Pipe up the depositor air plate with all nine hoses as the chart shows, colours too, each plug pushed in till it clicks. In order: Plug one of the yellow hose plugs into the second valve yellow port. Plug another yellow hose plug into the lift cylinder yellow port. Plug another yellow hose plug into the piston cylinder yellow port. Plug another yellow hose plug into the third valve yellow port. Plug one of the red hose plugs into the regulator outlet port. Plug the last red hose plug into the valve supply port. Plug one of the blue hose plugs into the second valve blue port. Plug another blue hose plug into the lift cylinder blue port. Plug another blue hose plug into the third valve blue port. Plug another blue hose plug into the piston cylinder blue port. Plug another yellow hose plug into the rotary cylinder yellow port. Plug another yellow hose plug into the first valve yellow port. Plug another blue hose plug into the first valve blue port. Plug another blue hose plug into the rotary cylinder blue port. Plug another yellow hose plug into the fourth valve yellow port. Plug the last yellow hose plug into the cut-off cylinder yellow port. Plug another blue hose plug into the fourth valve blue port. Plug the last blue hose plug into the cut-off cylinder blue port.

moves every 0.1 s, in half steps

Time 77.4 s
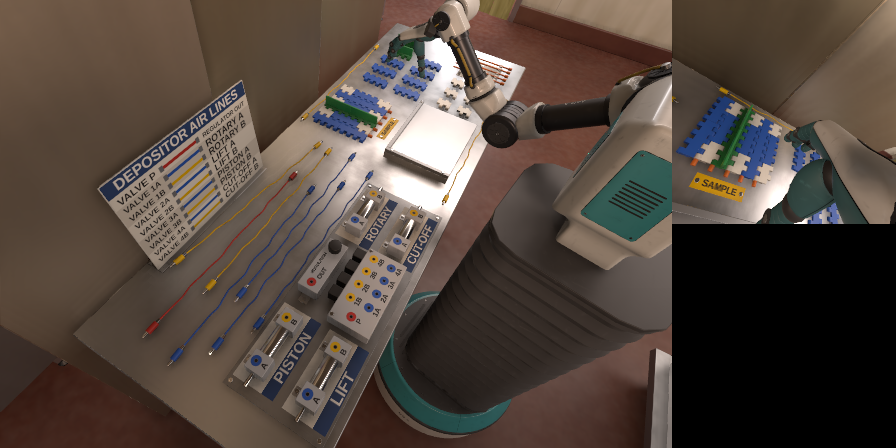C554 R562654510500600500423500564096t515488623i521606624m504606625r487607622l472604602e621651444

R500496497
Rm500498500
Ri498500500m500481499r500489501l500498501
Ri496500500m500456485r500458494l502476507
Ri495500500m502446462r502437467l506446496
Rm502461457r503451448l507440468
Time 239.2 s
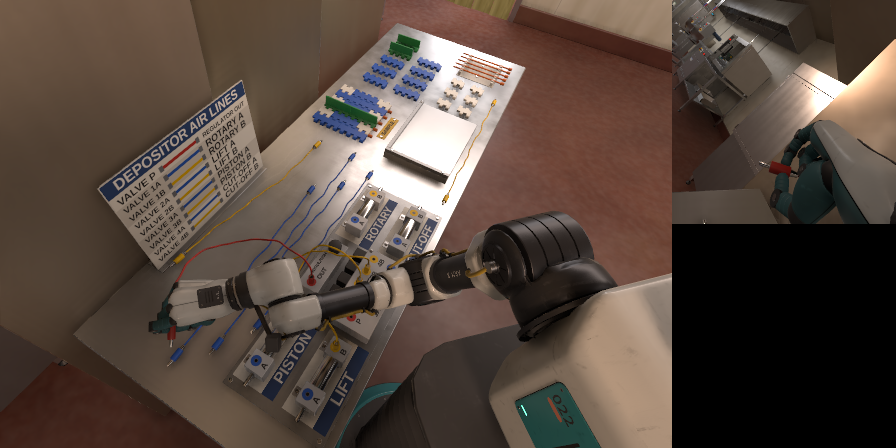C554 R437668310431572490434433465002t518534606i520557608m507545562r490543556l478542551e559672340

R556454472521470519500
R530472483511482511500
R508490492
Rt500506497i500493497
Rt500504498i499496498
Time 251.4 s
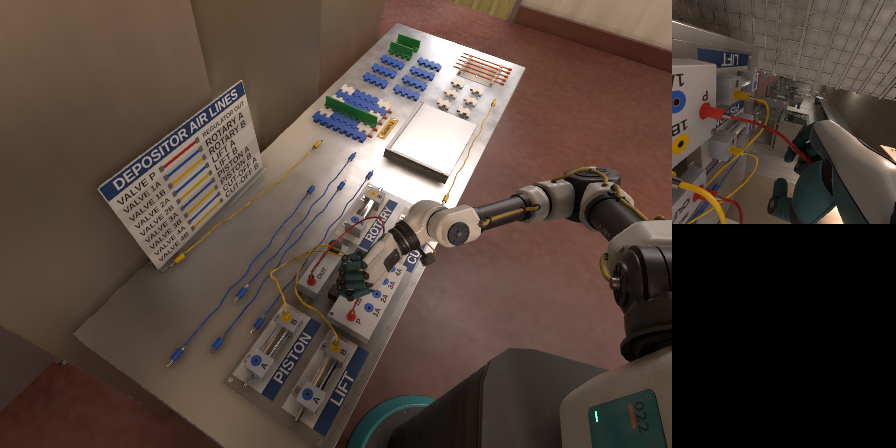C554 R510670342412546512481488403012t518528607i518566608m507544574r490540567l479539560e634634369

R470482593490550493500
R479488597492554491500
R486492600492558491500
R493496605492560491500
R498498612490566490500
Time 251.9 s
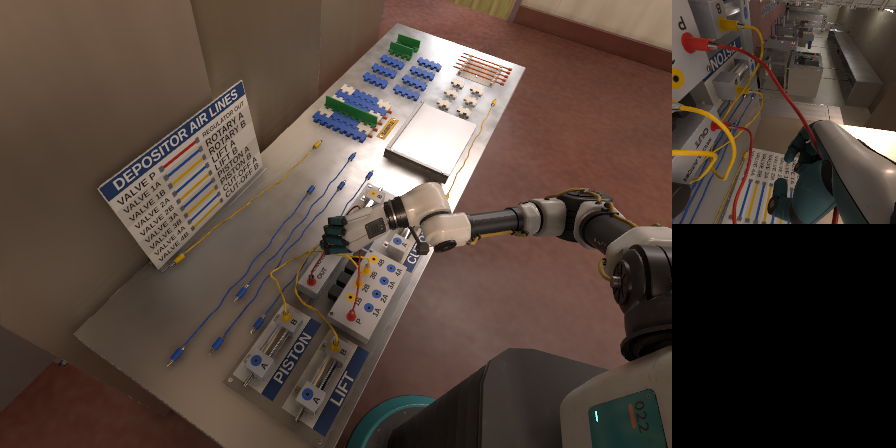C554 R506667366427554542442483421012t518528607i518566608m507544574r490540567l479539560e634643364

R500500618490570490500
R501504624490574487500
R500506628490576487500
R501506631490578487500
R500508636490578487500t498498500
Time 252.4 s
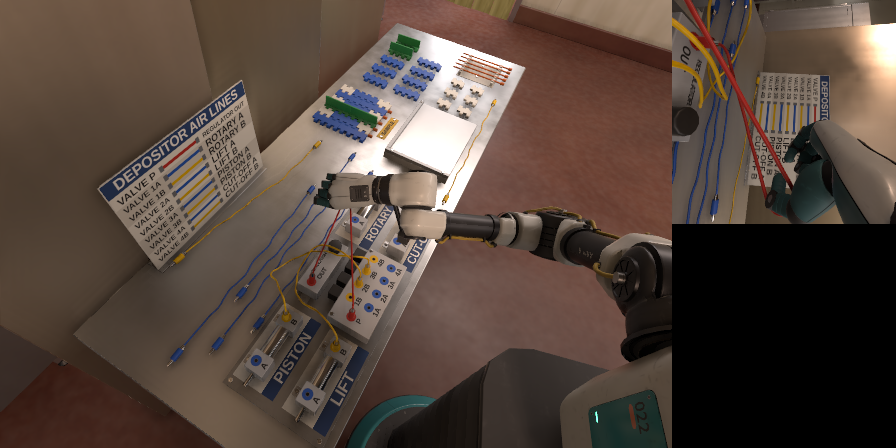C554 R508668395465565568407484467007t524533605i518566608m507544574r490540567l479539560e623654357

R502512645491574486500t493494501
R508520657491570483500t487491503
R520540659491566483500t478490504
R530574631487560485500t490497501
R535594587490552487500t500501500
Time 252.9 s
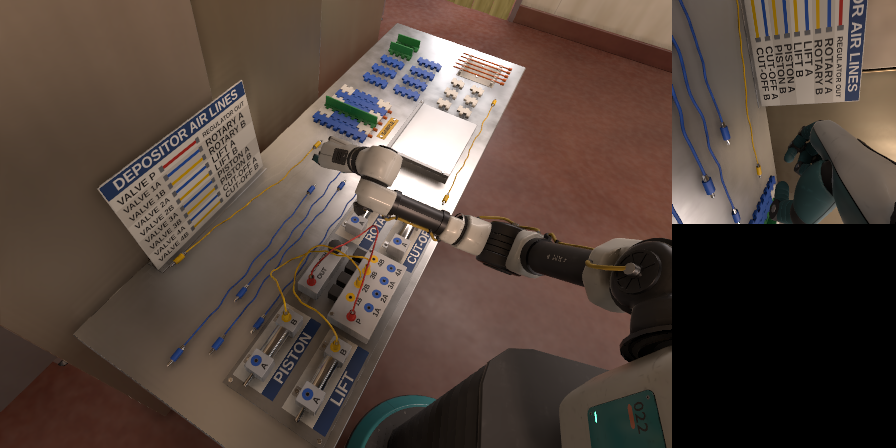C554 R512677429513573567404493526014t514526607i518566608m507544574r490540567l479539560e597659353

R532600547493544490500
R525598519496534492500t503501500
R516590505499522494500
R509568502500510497500
R506538499
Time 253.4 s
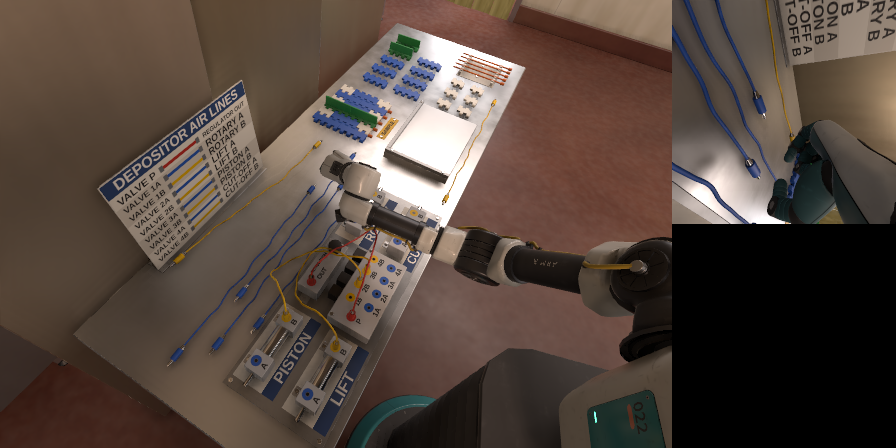C554 R518698435533574558413500549012t517528607i518566608m507544574r490540567l479539560e586660348

hold
hold
hold
hold
hold
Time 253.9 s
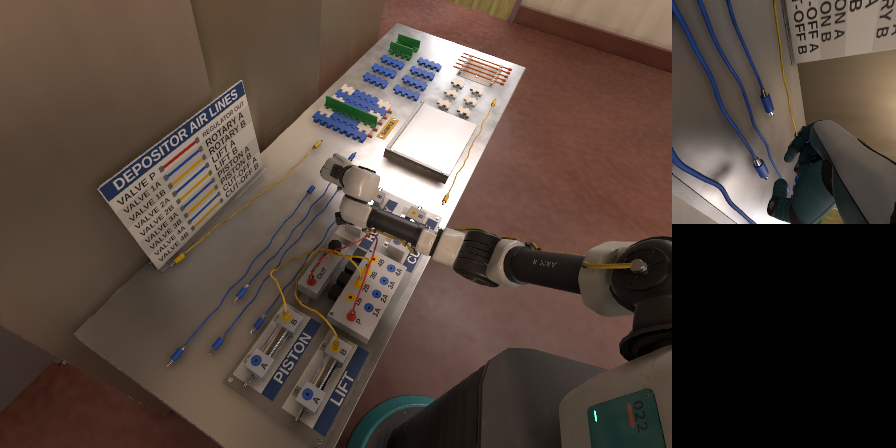C554 R518700435533574558413500549012t518528607i518566608m507544574r490540567l479539560e586660347

R502496497
R504494498
hold
hold
hold
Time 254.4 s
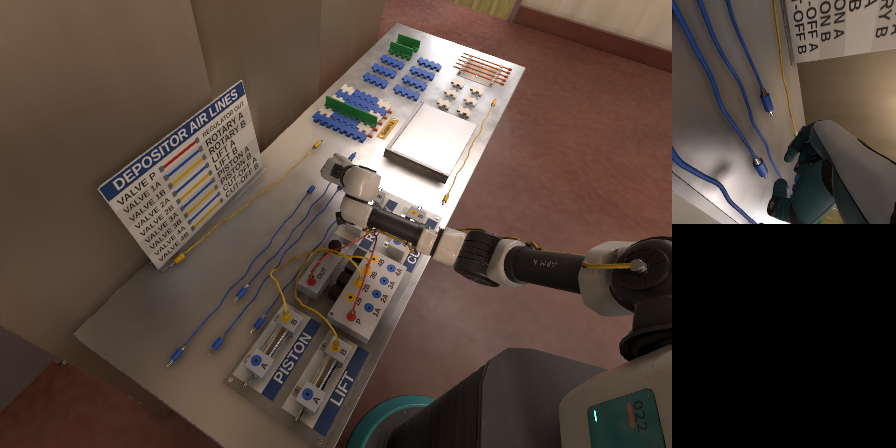C554 R518700435533574558413500549012t518528607i518566608m507544574r490540567l479539560e587660347

hold
R501518496
R501540496
R501548496
R500534497500498500500
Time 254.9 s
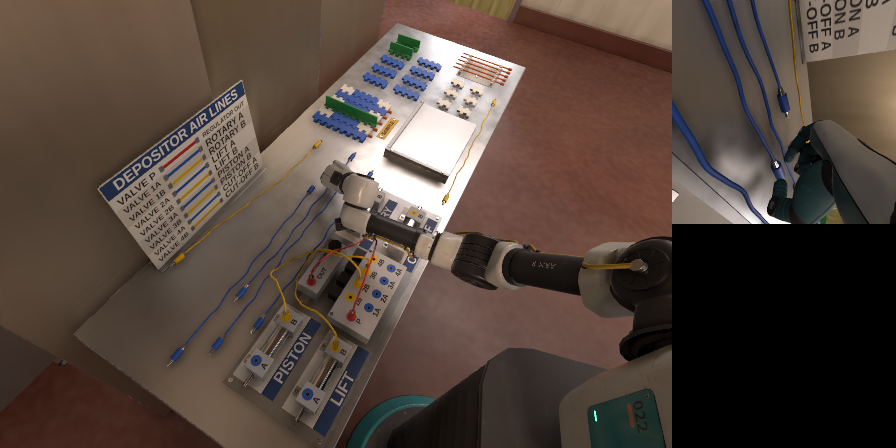C554 R518707435533574558413500549012t518528607i518566608m507544574r490540567l479539560e585661346

R500516497
hold
hold
Rt500505500i500495500
hold
Ri500495500
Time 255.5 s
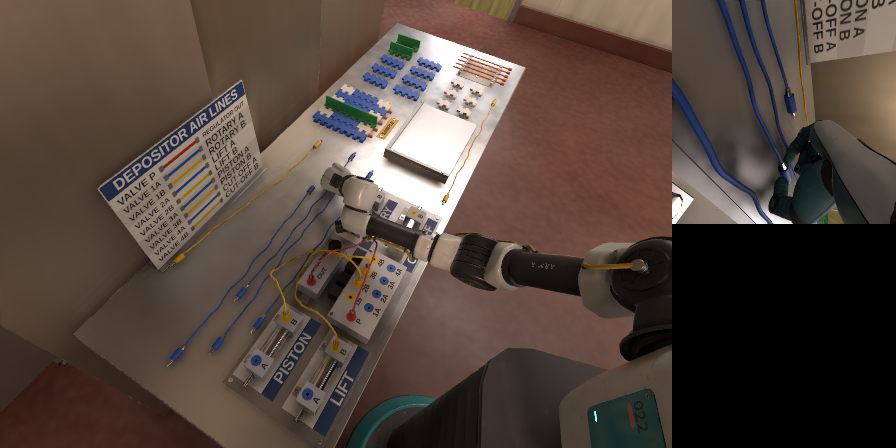C554 R518708435533574558413500549007t517531607i518562608m507544574r490540567l479539560e584661346

Ri501495500
Rt500501500i500495500
Rt500502500i500495500
Rt501501499i501497499r500500499
Rt501506497i501493497m500500498r500500497l500501498
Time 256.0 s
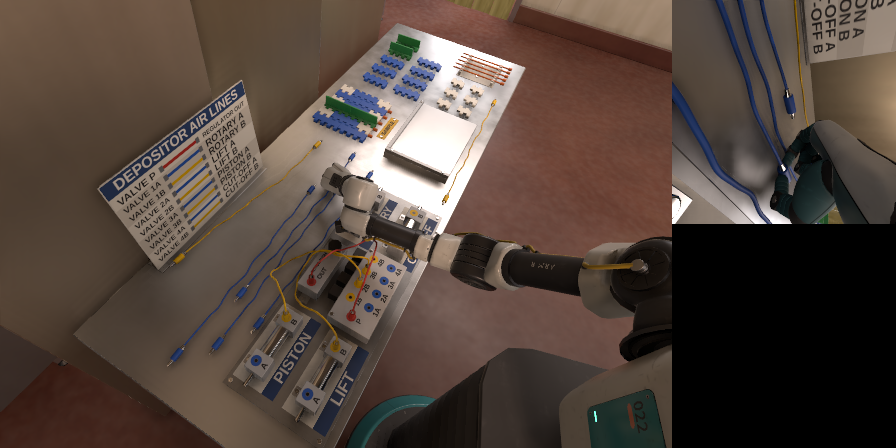C554 R518708435533574558413500549004t517533607i518558609m507544574r490540566l479539560e584661346

Rt501510495i502490494m500500497l500500497
Rm500500497r500500497l501500497
Rt501510495m500500497r500500497l501500498
R501490498m500500497r500500497l501501498
R501478498m500500497r500500497l500500498
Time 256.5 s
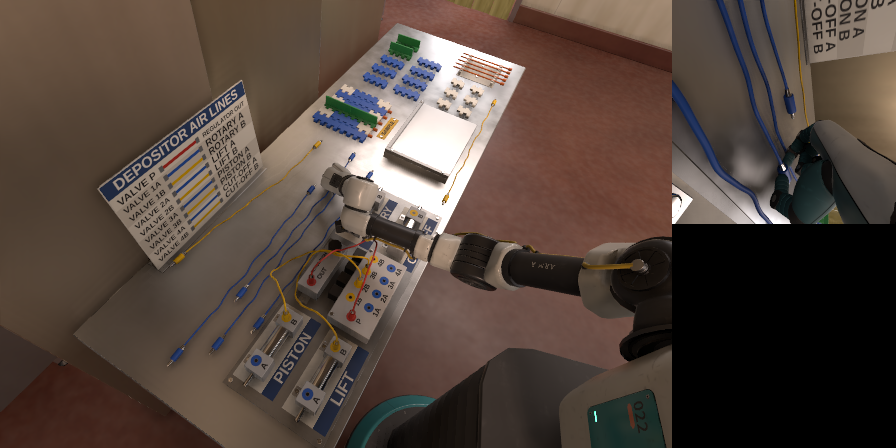C554 R518708435533574558413500549003t518533607i518558608m507544569r490540562l479540556e585661346

R501456498502502501500t501509496i502491495m500500497r500500497l500500498
R502434497501504506500t500506497i501494497m500500497l500500498
R505408496499514517500t500504498m500500497r500501498l500501498
R510390493497524530500m500500497
R513380490497534543500t500505497m500501498r500501499l500501499
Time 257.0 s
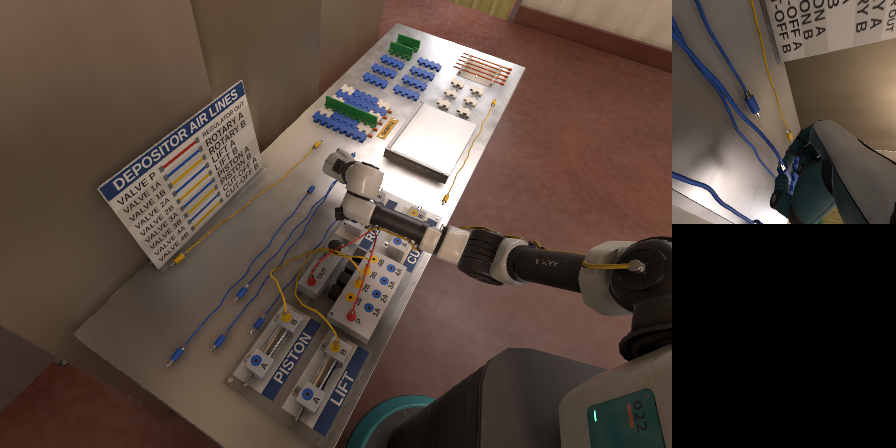C554 R518693435530578556417492555003t518533607i518558608m507544564r490540558l479540552e590660349

R515380487498540549500t500506497i501493497r500501499l500501499
R519386482498544552500t500507497i501492496
R525396477498544552500t501508496i502491495r499501499l500501499
R539412462499544554500t501509496r499501499
R553430447499544554500t501510495i502490494
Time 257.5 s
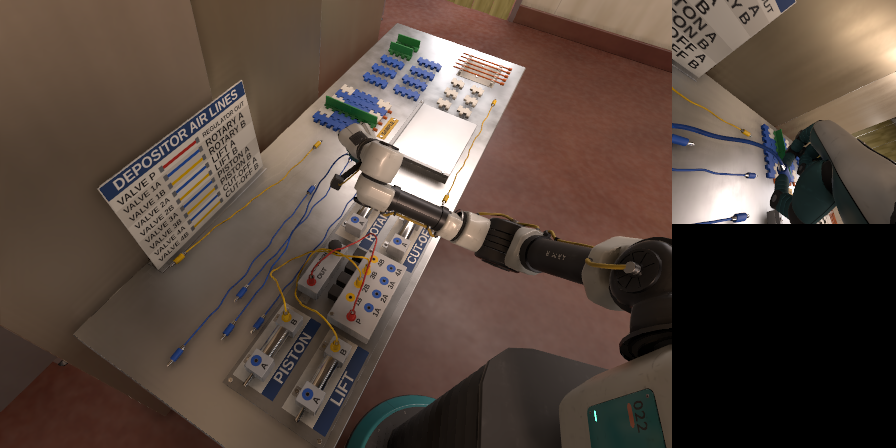C554 R523668430512587547449464578003t518533607i519558609m507545563r490542557l478542551e600657355

R569456429497544553500r500501499
R576478420498542549500
R575494419498534542500m500500499r500501499
R566498427499526532500
R542498454498516519500
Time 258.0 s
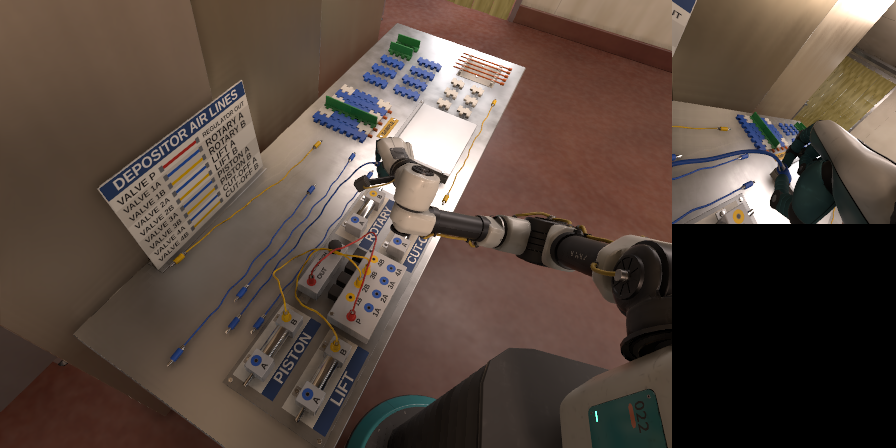C554 R539663412492588546490454588003t518533607i518558609m507545562r490543556l478542551e621655356

R519498479
hold
Rt501507497i502492496
Rt500505498i501495497
Rm500500501
